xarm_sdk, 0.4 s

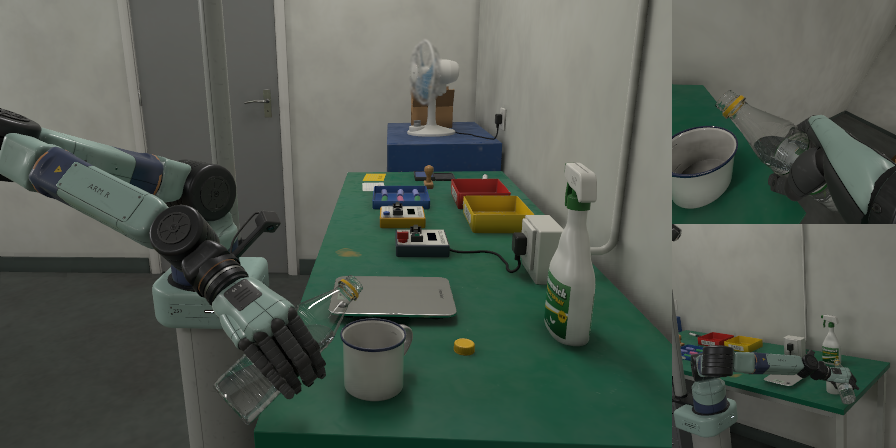R 528 299 75, 4 51 -86, 80 50 33, 28, tips 15 16 124, 21 60 125, 4 58 123, -12 56 121, -28 89 109. Camera 1115 395 435, -95 -10 -29, -9 100 -3
arm.set_servo_cartesian([528.4, 299.3, 74.7, 159.0, -22.9, 130.3])
arm.set_gripper_position(244)
arm.move_thumb(15.2, 16.3, 123.7)
arm.move_index(20.7, 60.0, 124.7)
arm.move_middle(4.1, 57.8, 123.2)
arm.move_ring(-12.4, 56.2, 121.3)
arm.move_little(-28.0, 88.6, 109.5)

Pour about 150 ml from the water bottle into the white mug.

arm.set_servo_cartesian([537.7, 289.6, 61.1, 158.4, -7.6, 130.5])
arm.set_gripper_position(109)
arm.move_thumb(15.4, 25.5, 123.3)
arm.move_index(20.3, 53.8, 122.7)
arm.move_middle(4.1, 58.4, 123.4)
arm.move_ring(-12.3, 54.3, 120.7)
arm.move_little(-27.8, 89.5, 109.4)
